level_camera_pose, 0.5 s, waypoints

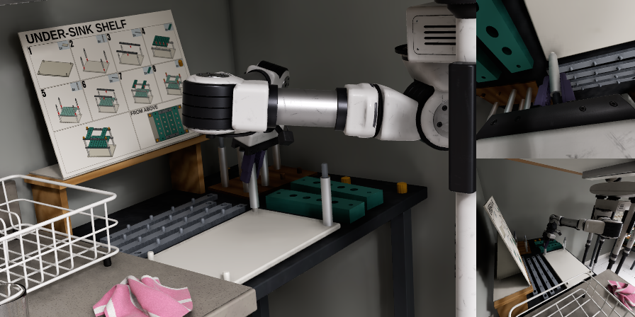R -14 450 1586, -26 94 23, -66 0 -75, 18. Base. Camera 1406, -2 25 97, 100 9 0
R496613646474594523434500425018 B500500500

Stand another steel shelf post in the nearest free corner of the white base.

R496615646474594523434500425033
